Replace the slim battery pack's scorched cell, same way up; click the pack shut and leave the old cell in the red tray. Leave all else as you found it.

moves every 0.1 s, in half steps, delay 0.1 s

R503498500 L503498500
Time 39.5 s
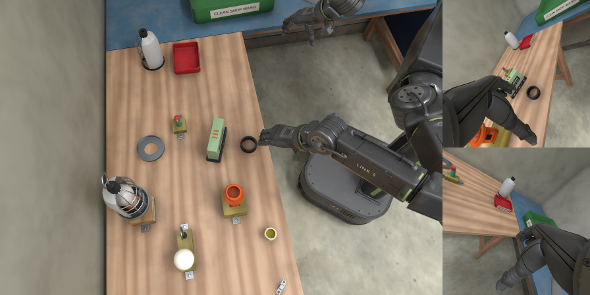C566 R553691429500600500415500553081t513490603i518589604m503590605r489590602l476588586e621619469 L532700341500600500585500447081t513510603i518411604m503410605r489410602l476412586e608643280

B501500503
B503501512
B506503525
B510504538
R500500500 L500500500 B513506549
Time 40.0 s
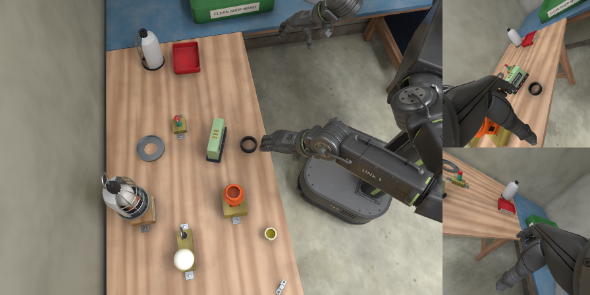C566 R549691424500600500413500549081t513490603i518589604m503590605r489590602l476588586e617620468 L533699335500600500587500451081t513510603i518411604m503410605r489410602l476412586e610643279

B515507559
B517508566
B518508572
B519509576
B520509578
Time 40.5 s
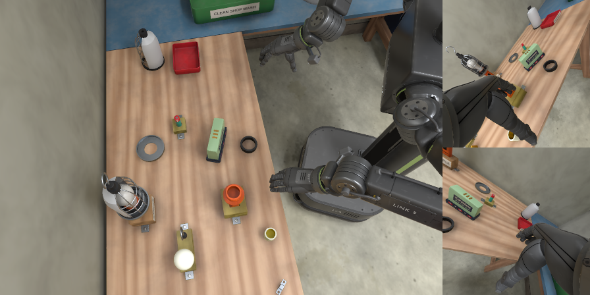C566 R533691399500600500404500527081t513490603i518589604m503590605r489590602l476588586e590620458 L539700308500600500596500473081t513510603i518411604m503410605r489410602l476412586e626643272

B520509577
B519509574
B517508569
B516507563
B514506554
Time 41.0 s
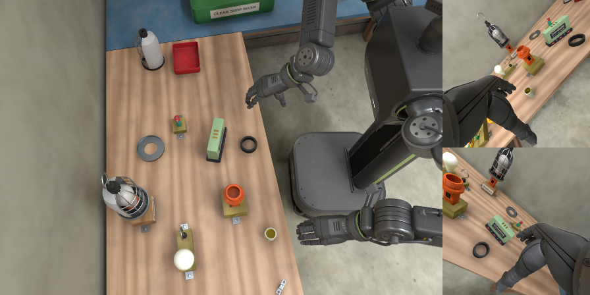C566 R523691365500600500400500499081t513490603i518589604m503590605r489590602l476588586e562619438 L553700280500600500600500500081t513510603i518411604m503410605r489410602l476412586e648643269

B511505544
B508504532
B505502520
hold
hold
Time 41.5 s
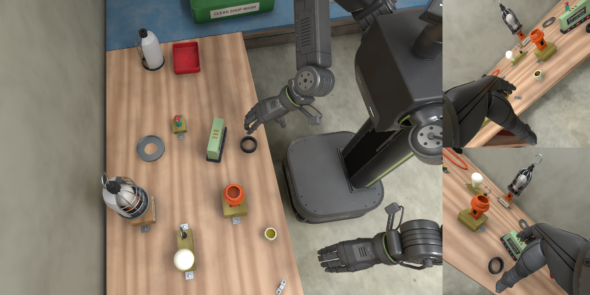C566 R522691349500600500401500487081t513490603i518589604m503590605r489590602l476588586e549619424 L563700268500600500599500513081t513510603i518411604m503410605r489410602l476412586e660643269

B500500500
hold
Li501500500r500509501l500502501
Lm501500500r500536496l502520506
Li502500500m502500500r502554473l505545497
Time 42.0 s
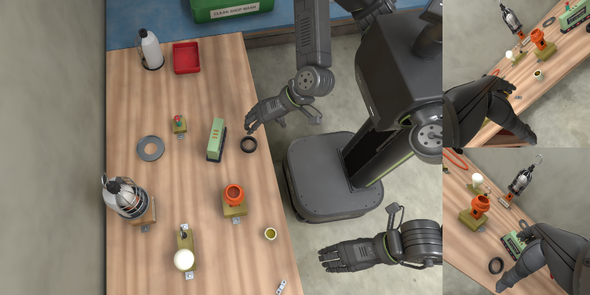C566 R522691349500600500401500487081t513490603i518589604m503590605r489590602l476588586e549620424 L563700268500600500599500513081t513510603i518411604m503410605r489415603l476414587e660643269

Lr502544457l506552473
Lr502521462l504533460
hold
Ll500500488
Lr500500498l501500498
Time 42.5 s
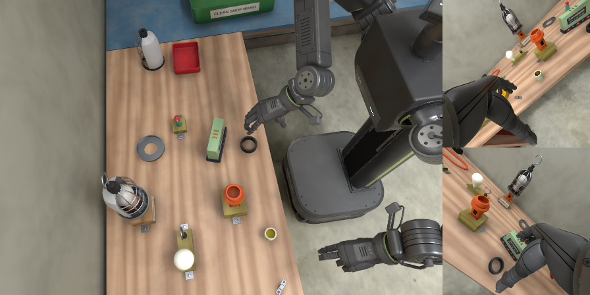C566 R522691349500600500401500487081t513490603i518589604m503590605r489590602l476588586e549619424 L563700268500600500599500513081t513511603i520411604m505411605r491467559l482467553e660643269

Lr500499496l500500498
Ri501500500r500491501l500498501 Lr500500498
Rm501500500r500464495l502480506 Lr500500498
Ri502500500m502500500r502446473l505455497 Lr500500499
Rr502456456l506448473
Rl504467460
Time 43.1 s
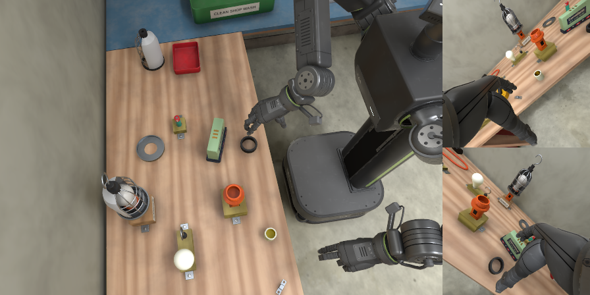C566 R522691349500600500401500487081t513490603i519589604m504590605r489554596l478566591e549619424 L563700268500600500599500513081t513511603i520411604m505411605r492467556l482467551e660643269

hold
Rl500500488
Ri500499500r500501495l500501496 Li500501500
R497500503t500506501i500491501m500494500r500501496 L497498506t500494501i500509501m500506500
R489502506497504500500t500511501i500486501m500488500 L491498513503500500500t500489501i500514501m500512500
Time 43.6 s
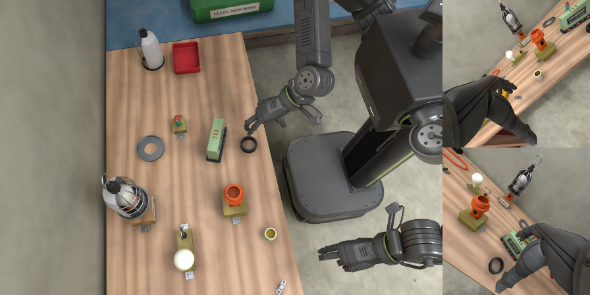C566 R522691349500600500401500487081t513489603i520589604m505590605r491533558l482532552e549619424 L563700268500600500599500513081t513511603i520411604m505411605r492467556l482467550e660643269

R472504510494508500500t500511501i500487501m500488500 L477496525506502500500t500489501i500514501m500512500
R454508515492512500500t500511500i500495500m500489500 L461496540510504501500t500488500i500512500m500512500
R432514519489516501500t500505500i500497500m500495500 L442494558514504502500t500488500i500509500m500512500
R414518525486522501500i500501500m500499500 L427494572517506502500t500494500i500503500m500505500
R400522528483526501500t500509500i500495500m500496500r500500499l500500499 L418492580520506502500t500494500i500503500m500505500
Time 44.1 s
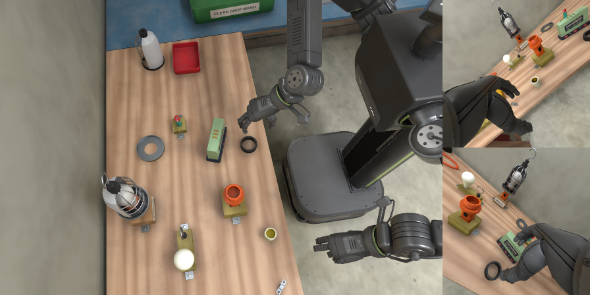C566 R515693351500600496400500493058t513504604i520574606m505574605r491534556l482533551e547622426 L557699274500600505599499512053t513494605i520431606m505428605r492467556l482467550e653645264

R394522531482528502500t500502500i500499500m500498500r501500500e460554523 L414492584520506502500m500502500
R397532531482526502500t500509500i500496500m500495500r500500499e459560522 L414494587521506503500t501486499i500507499m500507499r500499498l500500498
R404544529485524502500t500497500i500501500m500501500r500500501e456572519 L414494587521506503500t500499500i500501500m500501500r500499500l500500499
R426560522487520502500t500497500m500501500e460572512 L415494585521506503500t500489498i500505499m500507499r500500499l500500499
R451568515492514500500e468564503 L414496584523506502500t499505500i500497500m500499500r500500501l501500501e349648501
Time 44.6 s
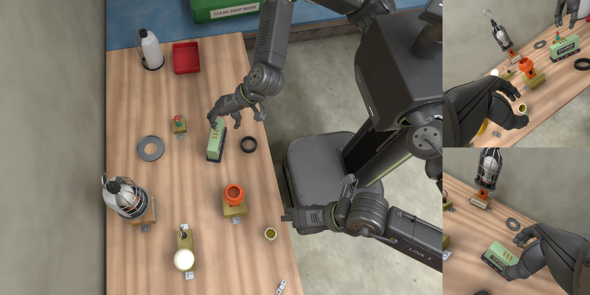C566 R492699356498599483401500513048t513510605i520571606m505571605r492534555l482533550e538633431 L538698293500598520600498507035t513483604i520436605m505435605r492466555l482467549e628663252

R476560508e477548498 L414498587523506502500e359602519
R493544505e484536499 L414500590520506502500e374554527
R502524504e489526501 L414502590519508503500e388524529
R503512503499500501500 L416506588519508503500e400520534
L415512585521506503500e403522542
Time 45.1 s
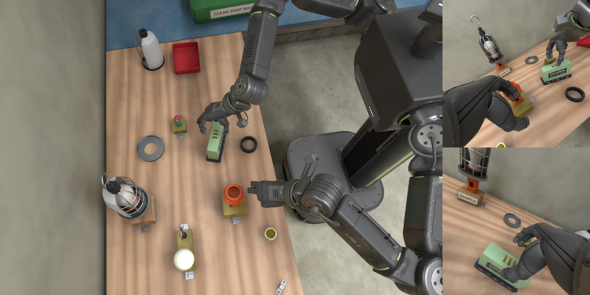C566 R485711358497598480402501519054t513506605i520572606m505573605r492534556l482533550e533644431 L518698312501593536600498502041t512488604i520434605m505434605r492466555l482467550e598685255

L414518584521506503500
L422524578519506503500
L433526569516504503500
L450524552513502504500
L466518534509502502500
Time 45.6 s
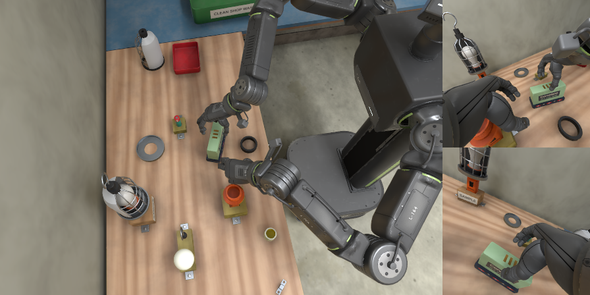C566 R485712358496598480402500519054t513506605i520572606m505573605r492534556l482533550e533645431 L500702330503587549600499496042t512488604i520434605m505434605r492466556l482467550e579691265

L483510519
L493504510
L499500504501500501500
L501500501
hold
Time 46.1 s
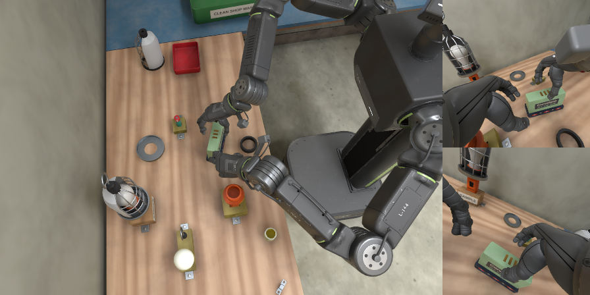C566 R485711358496598480402500519054t513506605i520572606m505573605r492534556l482533550e533645431 L495704334503585553600500495042t512488604i520434605m505434605r492466556l482467550e575693268

hold
hold
hold
R503498503 L503498503
R504496504 L504496504
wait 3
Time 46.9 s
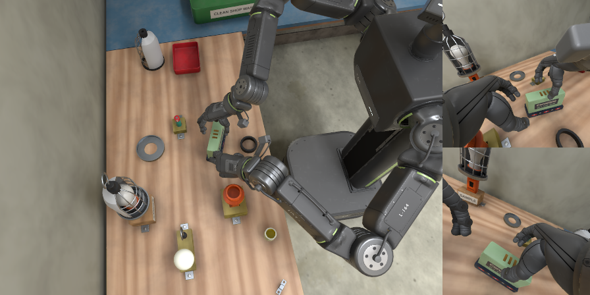C566 R485711358496598480402500519054t513506605i520572606m505573605r492534556l482533550e533644432 L495704334502585553600500495042t512488604i520434605m505434605r492466556l482467550e575694268

R500500503m500499500
R500510503t500505500i500496500m500495500
R500522503
R500536503i500496500m500495500
R500546503t500504500i500496500m500495500e487536496
R501544501t500504500i500495500m500495500e486544501
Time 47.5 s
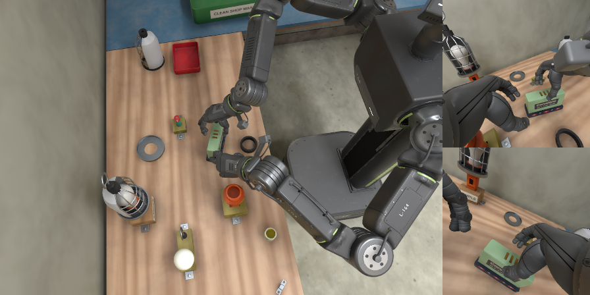C566 R485715358496598480402500519046t513510605i520569606m505568605r492534556l482533550e532646431 L495704334502585553600500495042t512488604i520434605m505434605r492466556l482467550e575694268

R503536503t500504500i500495500m500495500e487540502
R503522503t500504500i500495500m500495500
Rt500504500i500494500m500495500
Rt500504500i500494500m500495500
Rt500505500i500496500m500500499
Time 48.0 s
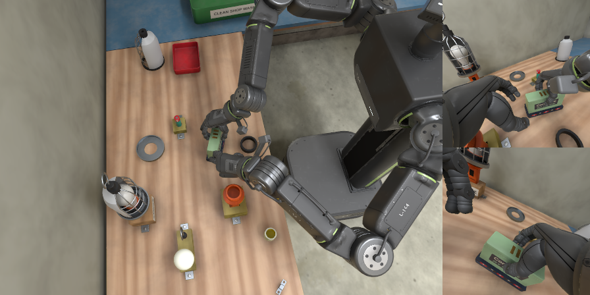C566 R485722358496598480402500519033t513516605i520562606m505561606r492534556l482533550e530652432 L495704335502585553600500495042t512488604i520434605m505434605r492466556l482467550e575693268

Rt500505499i500497499m500497499r500500499
Rt501514497i499493498m500493498r500500498l501500499
Rt502521494i499489497m500489497r500500497l501500498
Rt502522494i499488497m500489496
Rt502523493i499487497m499488496r500500497l500500498
Rm499488496l500500498
Rr500500498
Rr500500498l500500498
hold
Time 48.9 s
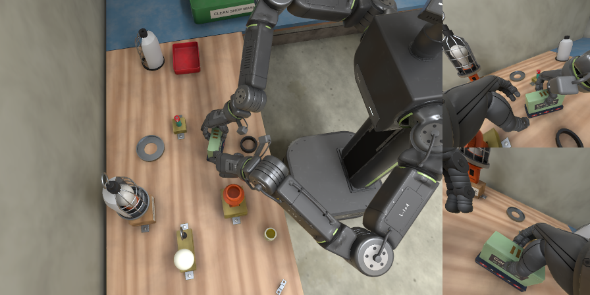C566 R485722358496598480402500519029t513518604i520559605m505559605r492533551l482533546e530653432 L495704334502585553600500495042t512488604i520434605m505434605r492466556l482467550e575693268

Rr500500498l500501498
hold
R501496501
R502486504r500501499l500501499
R505478510
R514474532500494500500
R527478559500488500500
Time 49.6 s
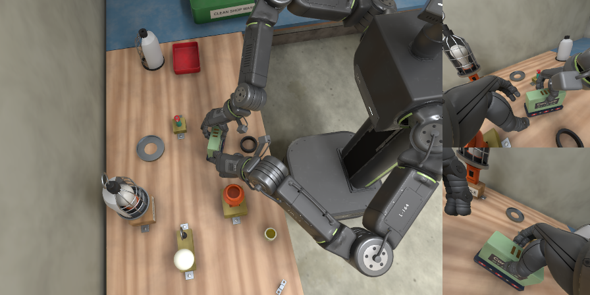C566 R485720359497598480402500518029t513518604i520559606m505559605r492534548l482535543e531652432 L495704334502585553600500495042t512488604i520434605m505434605r492466556l482467550e575693268

R537484584500484500500r500501499
R541490593500482500500
R537504579500484500500
R527514557500488500500
R516520530
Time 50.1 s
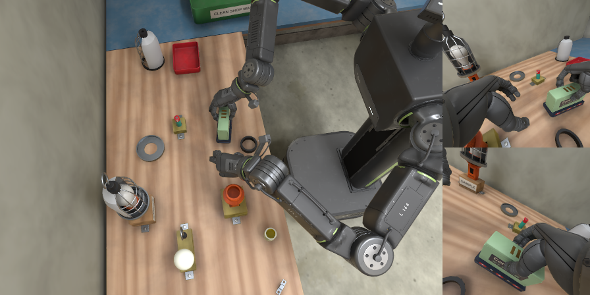C566 R493719376498598479400500507029t513518604i520559606m505559605r492535548l482535543e534648451 L495704335502585553600500495042t512488604i520434605m505434605r492466556l482467550e575693268

R506518514r499501499
R504510504501498499500
hold
hold
R501498501
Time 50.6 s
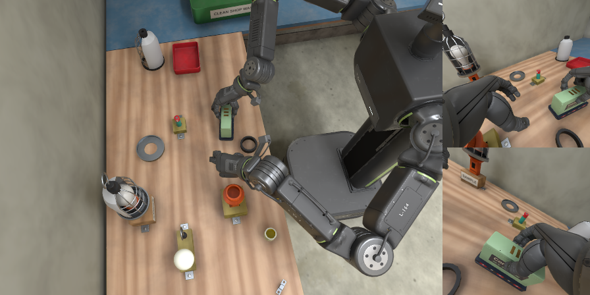C566 R494722378499598480400500504029t513518604i520559606m505559605r491536547l482535543e535650455 L495704335502585553600500495042t512488604i520434605m505434605r492466556l482467550e575693268

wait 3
L500506508503500500500
L500514521506500503500
L499530540513500504500
L498546560519498506500
L496562580523498507500
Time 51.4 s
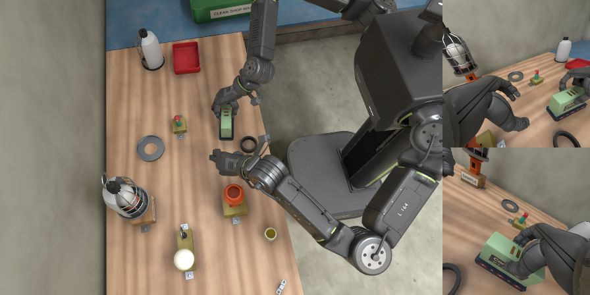C566 R494722378500598480400500504029t513518604i520559606m505559605r491536547l482535543e535650455 L495706338502583556600501495042t512488604i520434605m505434605r492466556l482467550e575695269

L496572591527500508500
L496570591527500508500
L499564582523500507500
L500552569
L502542558
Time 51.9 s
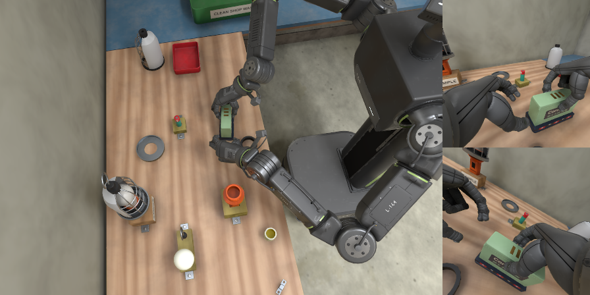C566 R494722378500598480400500504029t513518604i520559606m505559605r491536547l482535543e535650455 L493720356497571570600507496042t512488604i520434605m505434605r492466556l482467550e575709277

L503534551
L504530547
L505526539
L505520531
L502512518
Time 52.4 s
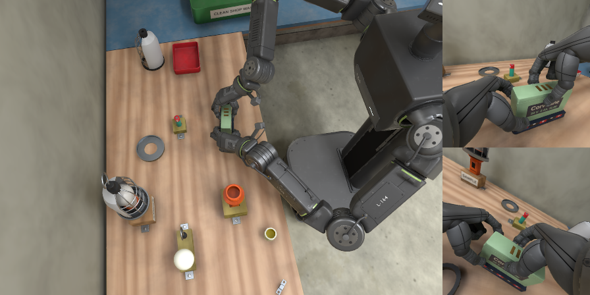C566 R494722378500598480400500504029t513518604i520559606m505559605r491536547l482535543e535650455 L494729368497569572600508497042t512488604i520434605m505434605r492466556l482467550e573716285

L502504510501500501500
hold
hold
hold
Rt504529490i498484495m500486495 L503502500t500496500i500504500m500504500
Rt504531489m500485494 L503504500t501491499m500503500r500500499l500500499
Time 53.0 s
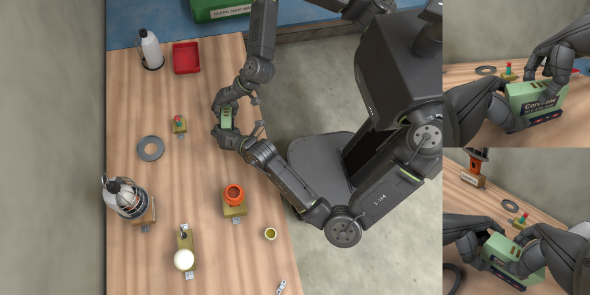C566 R494722378500598480400500504029t513518604i520559606m505559605r491536547l482535543e535650455 L494730370496569572600509497042t512488604i520434605m505434605r492466556l482467550e573717287

Ri497483495 L501506501t500497500i500501500m500501500r500501500l499500500
Rt504531488 L500508500t500495500i500502500m500502500r500500499l500499500
L500510500t501487498i499507499m500507499r500500498l500499498
L501512501t502478494i499512498m500511497
L503514500t501483496i499509499m500508498r500500497
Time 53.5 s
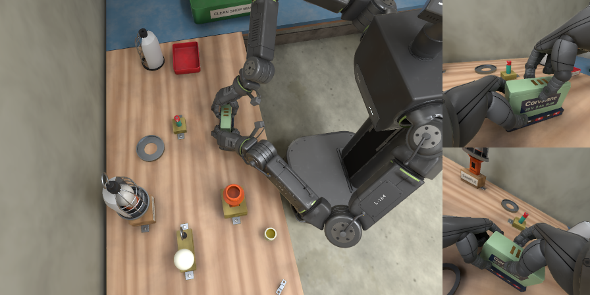C566 R494722378500598480400500504028t513518604i519559606m506559605r491536547l482535543e535650455 L494732370497569572600509497031t513482604i520438605m505438605r492466554l482467549e573718287

L503518500t500487497i500507499m500506499l501500498
L501518501t499492498i500505499m499505499r500500498
Lt498495499i500504499m499503500r500500498l501500498
Lt497497499i499503499m498502500r500500498l500500498
Lt498497500i499502500r500499498
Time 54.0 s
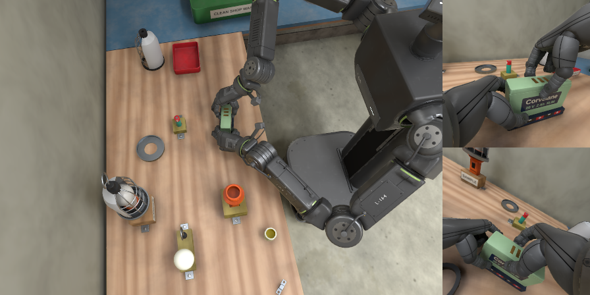C566 R494722378499598480400500504028t513519604i519559606m506559605r491536547l482535543e534650455 L494733370496568573599510497030t514481604i520438605m507439604r492466550l482466546e573718287

Lt498498500m499501501r500499500
Li500502500l500500501
R501494501 L501516501t498499500r500500502
R501490501 L501518501i500501500m498500501l500500502
R501484501 L503520503t498500500r500500502
R501480501 L503522503l500500502
R500482503 L503524503r500500502
R500484503 L501524501t499496500i500502500m498501502r500500501
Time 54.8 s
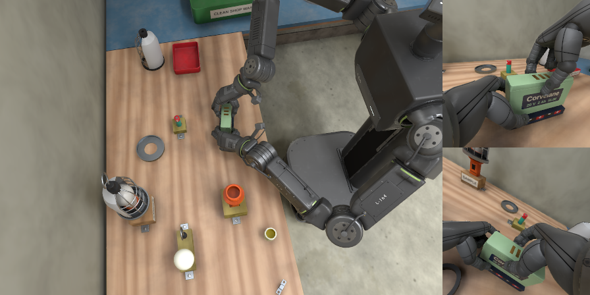C566 R494720378499598480400500504028t514519604i519559606m506559605r491536547l482535543e535650455 L494733370495568573599511497032t514483604i520438605m507439603r492466552l482466547e574719287

R499486501t502530489m499484494 Lr500500499l501500499
R499488501
Lt498498500
R499496501 Lt498499500
Li500499500m497501502r500500501l500500501
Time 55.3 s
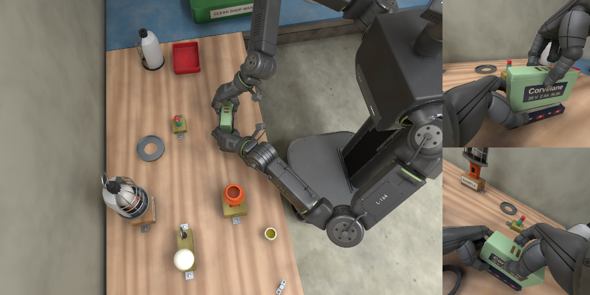C566 R494717379499598480400500504028t514519604i519559606m506559605r491536547l482535543e536648456 L494733370495568573599511497030t515482605i520440605m508438603r492466552l482466547e574719287

Lt497500500
Lm497500502
Lr500500501
Ll500501501
hold
Rt501530489i499483495 Lt497500500r500500501
R499498501
R499490501 L503520503
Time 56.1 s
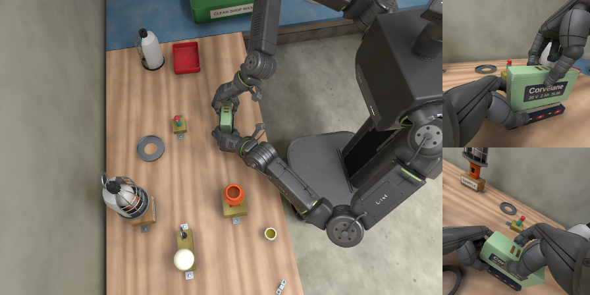C566 R494717379499598480400500504028t514519604i519559606m506559605r491536547l482535543e536648456 L494733370495568573599511497031t515482605i520439605m508439603r492466554l482467549e574719287

R497480500500498503500 L503518503
R497460500500496503500 L503516503t497501500
R497442500500496503500e516468506 L501514501l500500501
R487430502e517464508 Le496496499
R472434507e514472505 L501514501
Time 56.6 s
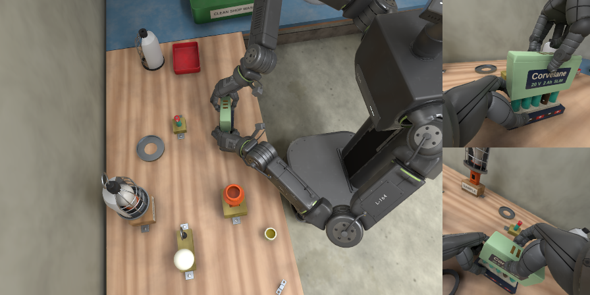C566 R493709379498598480400499503028t513519604i520559606m506559605r491536547l482535543e537645457 L494733370495568573599511497031t515482605i520439605m508439603r492466554l482467549e574719287

R440464513e501496501
R415502520e490518493 Lm498499502
R412546523
R426576520
R451590513
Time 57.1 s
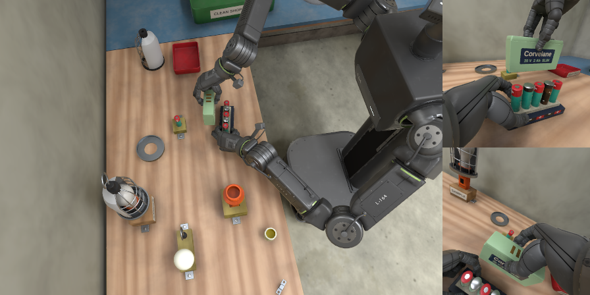C566 R479707382499598480400499502028t513519604i520559606m506559605r491536547l482535543e537645456 L494733370495568573599510497031t514482605i520439605m508439603r492466554l482467550e573718286

R472588507
R488572505
R496554502 L503514503
R500536500
R501524499
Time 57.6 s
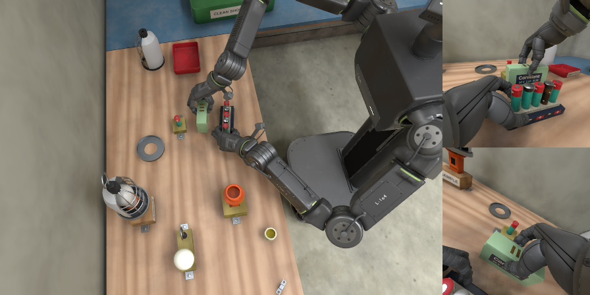C566 R474723383498598480400499502028t513519604i520559606m506559606r491536547l482535543e533654454 L494733370495569573599510497031t514482605i520439605m508439603r492466554l482467550e573718286

R501514501
R501506501
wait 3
Rt501516496i499491498m499492497
R500500500t500499500i500499500m500499500
Ri500501500m500501500
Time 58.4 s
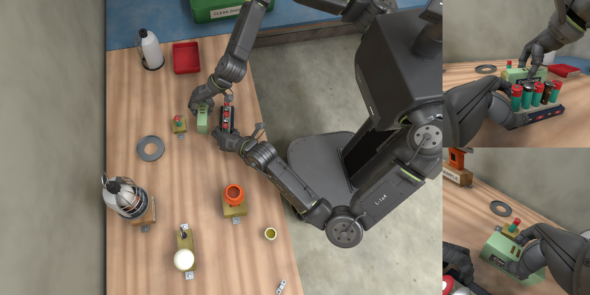C566 R474725383498598480400499502029t513518604i520559606m506559606r491536547l482535543e533656454 L494733370495569573599510497031t514482605i520439605m507439603r492466554l482467550e573718286

Rt500499500i500502500m500502500
Rt500499500i500503500m500502500
R500498500t500498500i500503500m500503500
R500490500t500495500i500505500m500506500r500500502l500499502
R501478501t500497500m500504500r500499503l500499503
R501458501r500498506l501498504
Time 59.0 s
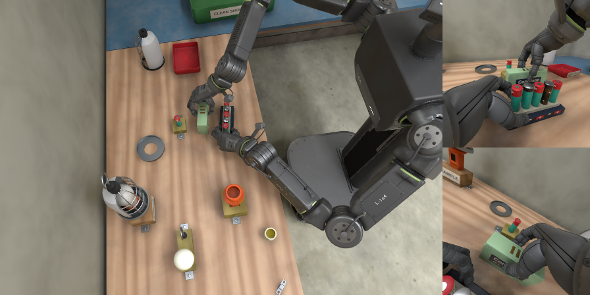C566 R474725383498598480400499502038t513514605i520564606m506564606r491536547l482535543e533656454 L494733370495569573599510497031t514482605i520439605m507439603r492466554l482467550e573718286

R509442502i500500499l500500503e512464508
R540446506497500500500t500501500r500500503l500500502
R576464511493502499500r500500502l500500501
R593486513491504498500l500500501
R591500512491504498500r500500502
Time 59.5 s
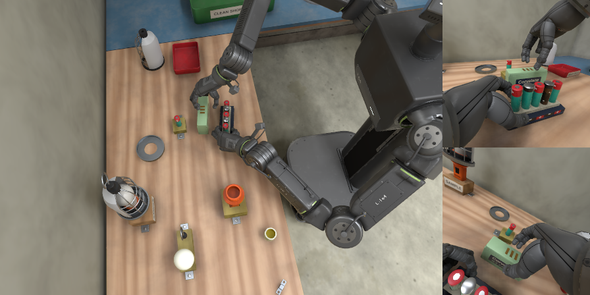C566 R480715384498598478400498503041t513513604i520565605m506566606r491534553l481534548e536650458 L494733370495568573599510497031t514482605i520439605m507439603r492466554l482467550e573718286

R570506509l501500501
R548506506497502497500
R526504504
hold
Rl500499501
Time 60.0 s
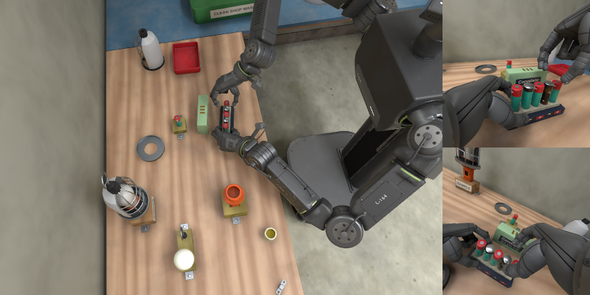C566 R494715386498597474400500505040t513513605i520565605m506566606r491534555l482534549e539649465 L494733370495569573599510497031t514482605i520439605m507439603r492466554l482467550e573718286

R500500500500500500500
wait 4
R500502500
R499502499
hold
hold
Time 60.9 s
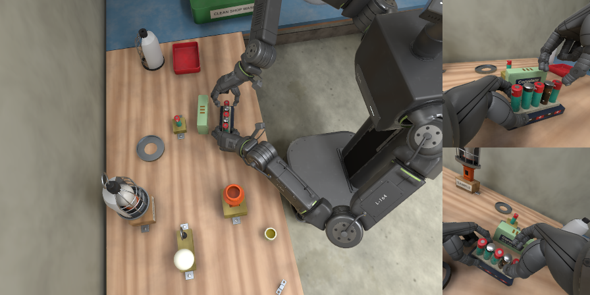C566 R494716386498597474400500505040t513513605i520565605m506566606r491534555l482533550e539649465 L494733370495569573599510497031t514482605i520439605m507439603r492466554l482467550e573718286

hold
R500510500t500503500i500498500m499496499
R501518501t500505500i500495500m499494499
R501530501
R501534501t500504500i500496500m500495500e494510495
R500534500t500504500i500496500m500496500e492512491
